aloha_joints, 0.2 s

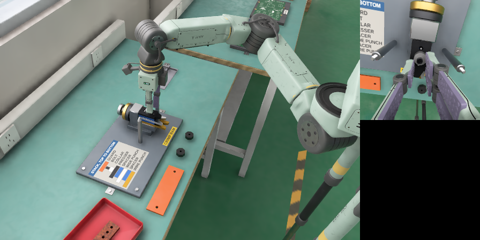R joints 45 103 -80 99 -76 97 42, 725 57 125, 0 0 -100, 25 -97 0, 18. Torso joints 613. Base. Camera 344 685 806, 28 -64 -71, -89 -46 6
[0.779, 1.793, -1.403, 1.730, -1.323, 1.694, 0.728, 0.15, 0.613, 0.000, 0.000, 0.000]

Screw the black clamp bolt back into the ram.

[0.774, 1.757, -1.375, 1.722, -1.352, 1.731, 0.194, 0.15, 0.613, 0.000, 0.000, 0.000]
